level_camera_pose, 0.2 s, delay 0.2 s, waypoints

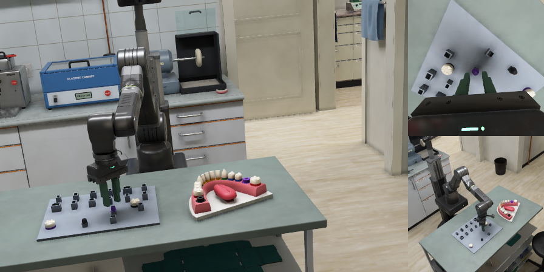R -325 634 1470, 0 100 0, -67 0 -75, 29. Base. Camera 1567, -3 30 95, 100 8 0
R419658617500600500433500425029 B500500500

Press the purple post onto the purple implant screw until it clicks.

R419662617500600500433500426029
